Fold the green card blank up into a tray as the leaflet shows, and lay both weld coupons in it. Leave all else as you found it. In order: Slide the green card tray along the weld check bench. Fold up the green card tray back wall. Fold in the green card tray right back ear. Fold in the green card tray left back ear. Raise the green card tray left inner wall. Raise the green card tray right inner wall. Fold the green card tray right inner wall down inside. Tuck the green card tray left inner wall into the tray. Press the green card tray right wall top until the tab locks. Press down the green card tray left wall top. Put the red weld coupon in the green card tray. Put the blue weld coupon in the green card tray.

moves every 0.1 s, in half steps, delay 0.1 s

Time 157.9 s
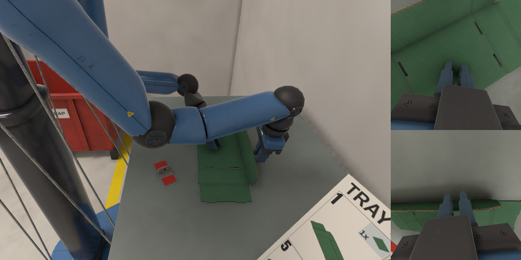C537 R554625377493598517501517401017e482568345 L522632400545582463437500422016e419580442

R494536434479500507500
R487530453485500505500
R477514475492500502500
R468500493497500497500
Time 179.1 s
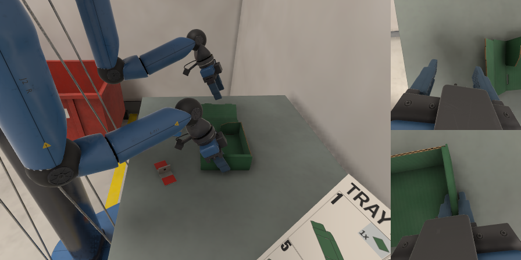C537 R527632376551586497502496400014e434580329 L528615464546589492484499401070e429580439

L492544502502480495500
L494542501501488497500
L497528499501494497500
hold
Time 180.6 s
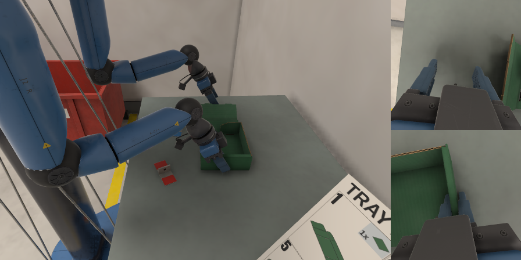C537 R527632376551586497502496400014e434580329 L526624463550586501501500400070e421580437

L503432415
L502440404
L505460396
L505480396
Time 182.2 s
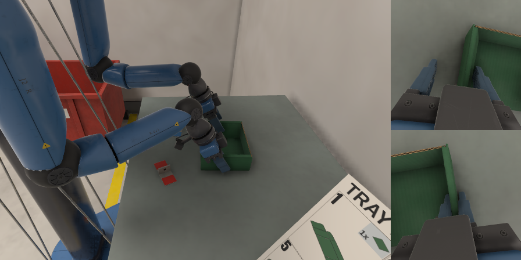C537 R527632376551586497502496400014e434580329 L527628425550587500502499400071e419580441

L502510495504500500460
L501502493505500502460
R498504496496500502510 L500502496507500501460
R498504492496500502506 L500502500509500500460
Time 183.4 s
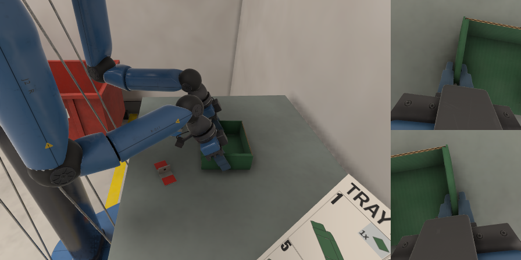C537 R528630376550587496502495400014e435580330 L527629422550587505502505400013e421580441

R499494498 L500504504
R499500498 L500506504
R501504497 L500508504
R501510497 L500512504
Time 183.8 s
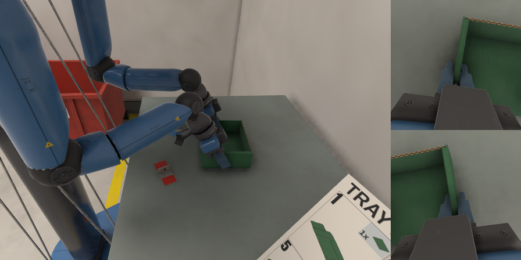C537 R527629376550586496502494400013e435580330 L527630422550587505501505400015e421580441

R498516496 L500514504
R498524496 L498522505
R501526497 L498528505
R501524497 L499526507
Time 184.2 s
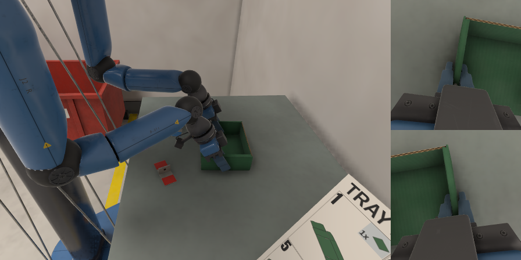C537 R527631376551586496502495400014e435580329 L527631422550586506501506400015e421580441

L499524507503498503500
hold
hold
R500510500496500502510 L500512504501498502515
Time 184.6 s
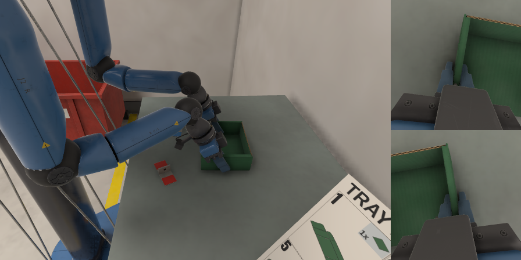C537 R527632376551586497502495400014e435580329 L527632422550586505501506400015e421580441

R500502500 L499502503499498503500
R501500502 L499498503496500502500
L503492501496500500500
L502476499496500500500
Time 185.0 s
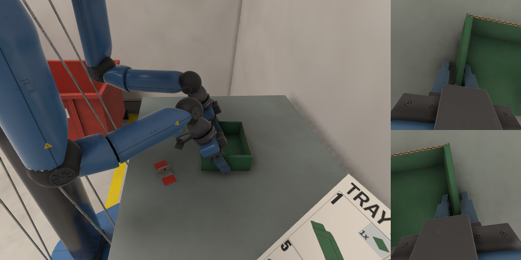C537 R528632376550586496502495400024e435580329 L527632422549587504502503400030e421580441

R497500499500500500490 L501456497496500500500
L502432499
R500502500 L504420500
L504448500
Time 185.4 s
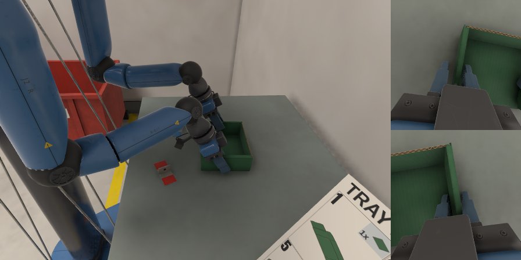C537 R527632376550586496502495400025e435580329 L527622422549587501502500400030e421580441

L502484499
L502498499
hold
hold
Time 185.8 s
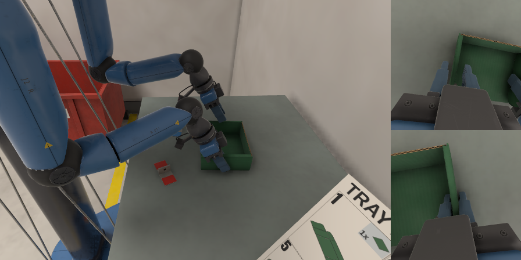C537 R527632376550586496502495400016e435580329 L528615422549587501502500400030e423580441

hold
R500502500498500501495 L518494483490532507486
L536488463479564516477
R502502499 L541486455479572521500
L538488449483572521470
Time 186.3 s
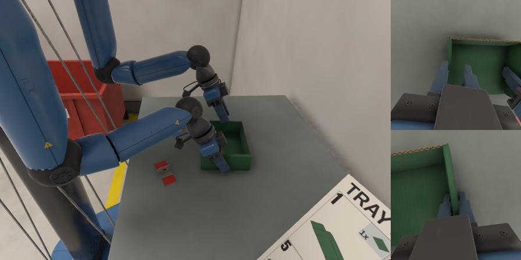C537 R527632376550586496501494400016e435580330 L531614418542589483478492403030e430580439

L530492446490568520500
L519494441494564520500
L511498429498562521500
L508502417502562519500
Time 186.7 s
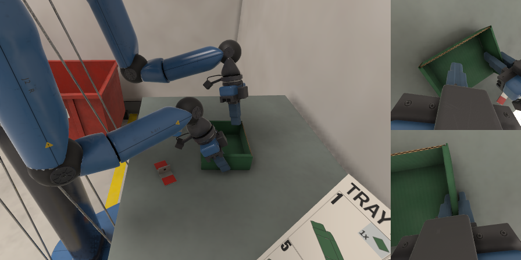C537 R528632376550586496502495400014e435580330 L538613405512591461435477428000e453577437

L505506407506560517500
L505508405508554516500
L502510420505542511500
L501512440503528507500
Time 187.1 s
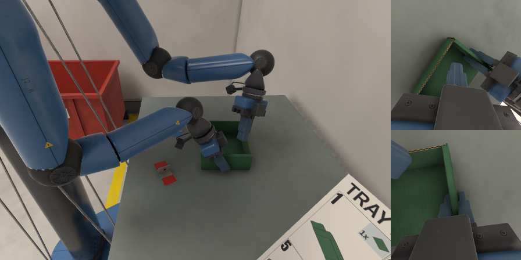C537 R527632376550586496502495400014e435580330 L539614386481592466413468462000e474567427

L501518469503514503500
L501520488
L499520498
L500518500
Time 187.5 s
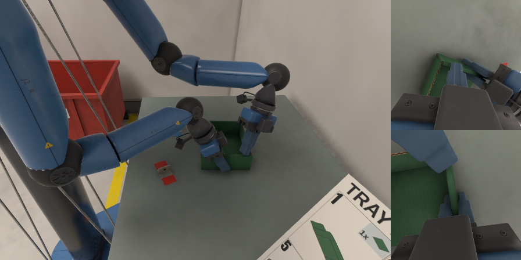C537 R528632376550586496502495400014e435580330 L540618377474592471410466474000e480562421

L498520501
L498522501
L498524501
hold
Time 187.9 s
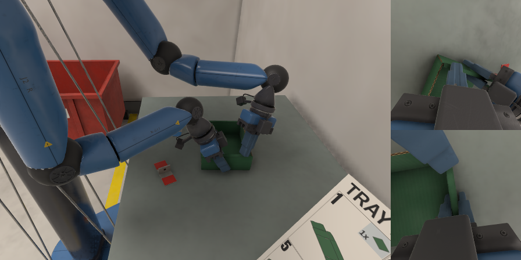C537 R528632376550586496502495400014e435580330 L540618377474592470409466474000e480562421

hold
hold
hold
hold
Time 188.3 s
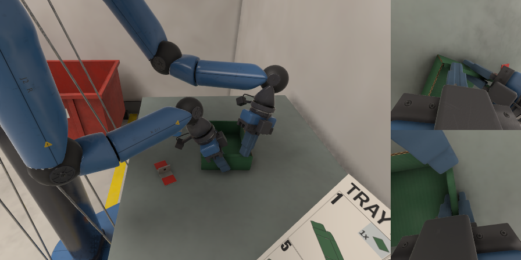C537 R528632376550586496502495400014e435580330 L540619377474592470409466474000e480562421

L498526501
R500500500498500501510 L498528501
L499532503
hold
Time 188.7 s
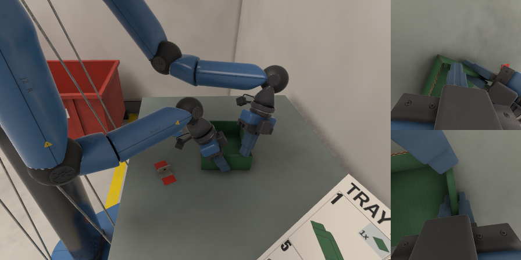C537 R528632376550586496502494400015e435580330 L540619377474592470409466474000e480562421

R500502500500500500495 L499530503
L499528503
hold
hold
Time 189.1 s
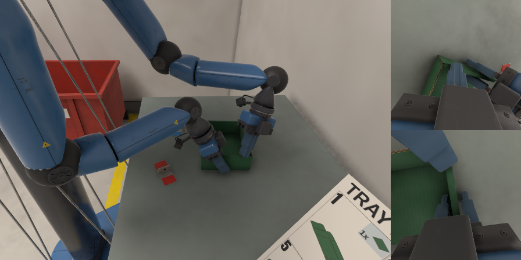C537 R527632376550586496501494400021e435580330 L540619377474592470409466474000e480562421

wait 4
R506502499
R508504498
R511504499
hold
hold
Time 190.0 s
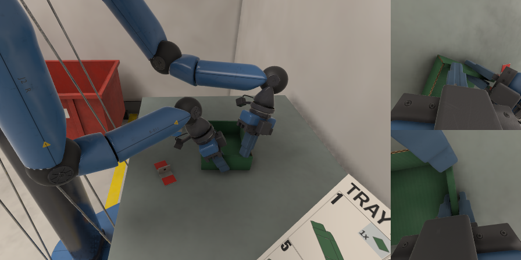C537 R527632376550586496501495400016e435580330 L540619377475592470409466474000e480562421

R509502500500500500518 L499506503
R509502500501502502500 L500486504
R507500501503502501500 L499476516500494500500
R501498502504502500500 L498474534497486495500
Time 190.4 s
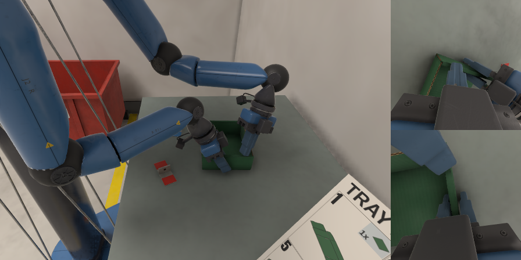C537 R528632376550587496501496400026e435580330 L540617377474592470410466473000e480562421

R493492503504500500500 L495480560495470489500
R490484502504500500503 L490486582493452485500
R483474501 L485492597493436481500
R476466500503500501503 L484494604496426478500
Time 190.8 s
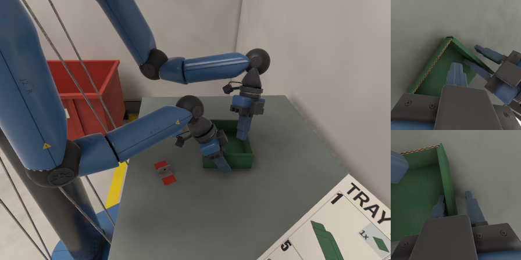C537 R527630376550587499500499400037e434580329 L539613392493592462418473450000e469570430

R467462500 L481498592500424476500
R462462498501500502500 L479502578504426476500
R457468498 L476506566511426475500
R453478498501496502500 L471508557517426475500
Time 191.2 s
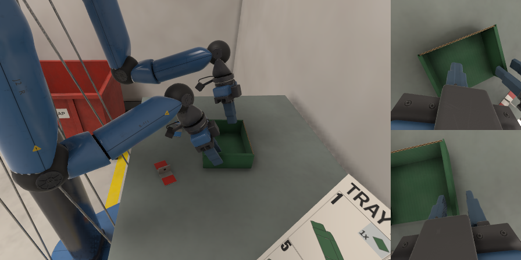C537 R519621376549587500500500400040e430580326 L534613412530590470455486412000e443579438

R442484494499490503500 L475510545517440479500
R434486491500484504500 L481514531513458485500
R431490490500478504500 L491522518507478492500
R431494488499476503500 L496528506
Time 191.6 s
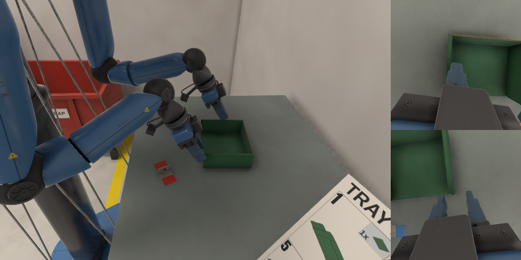C537 R506617375547588505510500400040e423578318 L529616420550587496492499400000e424580440

R435496488499478503500 L498526501
R440500490499478503500 L497522499
R445504490499480503500 L498522501
R452506491501482502500 L498516501
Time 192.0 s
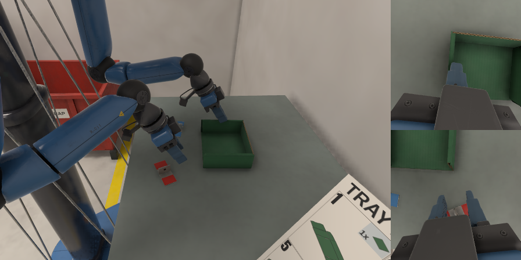C537 R491616372544589512527499404040e416574306 L529618421552585497493500400000e422580441

R457508493501482502500 L495498503
R457510493499482503500 L486480502500500504514
R457512493499482503500 L457478507499502503500
R461514492501482502500 L419490511499502503536
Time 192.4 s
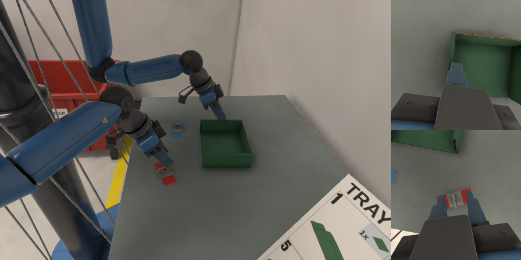C537 R481618371541590518540500408040e412569295 L527616421550586497493500400000e421580441

R475510494 L384500516500504504500
R490502498 L362502522500504504539
L374506523499504503500
L395512520501504502500
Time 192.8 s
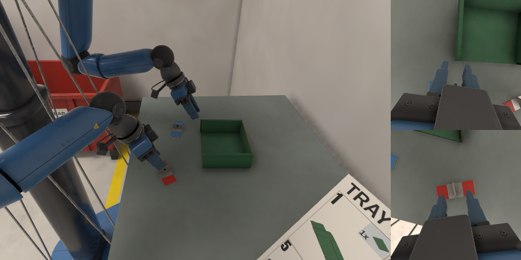C537 R476620370539590521546500411040e411566290 L500615425548588495491500400037e399575446

L414520518
L432524516
L462516509
hold
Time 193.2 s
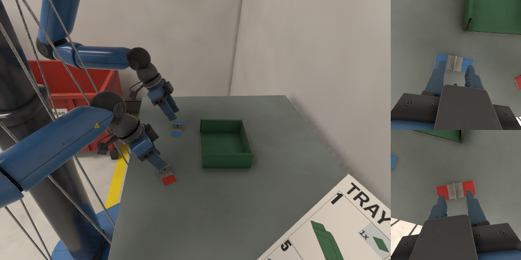C537 R477620370539590520546500411040e411566290 L483620429547588495489500401040e379564452

hold
hold
hold
hold
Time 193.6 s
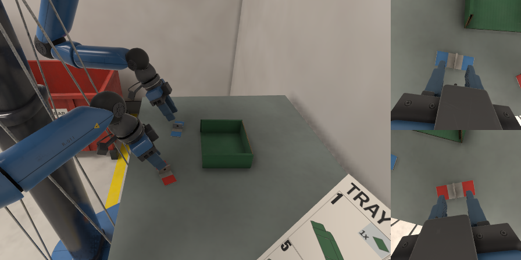C537 R477620370539590520546500411040e411566290 L483620429547588495489500401040e378563453

R496500500
R494498501
hold
hold
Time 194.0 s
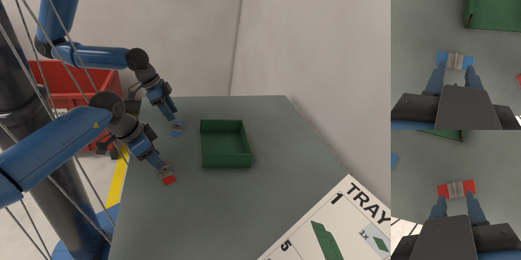C537 R476620370539590520546500411040e412566289 L483620429547588495489500401040e378564452

hold
R510524508500498500497 L511526499500502500496
R518548516498498501488 L521548497501502502487
R517548514 L521546497
R513536509500500500464 L514536498498500501460
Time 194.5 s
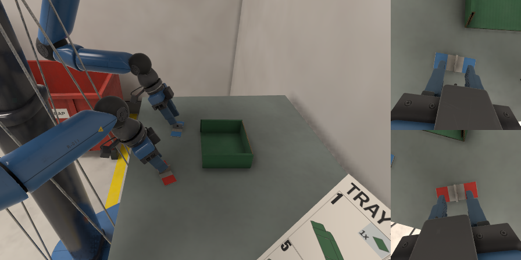C537 R478625371539590520546500411036e412567293 L485625429547588495488500401040e380566451

R506526504 L508526498
R503516501 L504516498
R499510498
L500504500
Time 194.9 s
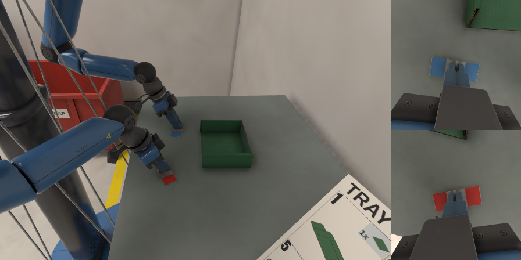C537 R480631373539590520546500411004e413569295 L487631428546588494488500401003e383567450

L500504500
hold
hold
R499496498 L500490500
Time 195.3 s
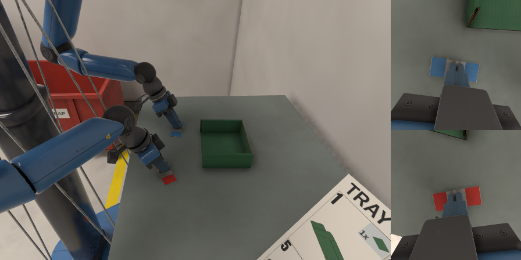C537 R480631373539590521546500411003e413569295 L487631428546588494488500401003e383567450

R501478497 L502472499
R511444495500502500500 L515442493
R523422487500504500500 L526422486500498500500
R541422474500508500500 L545430475502496499500
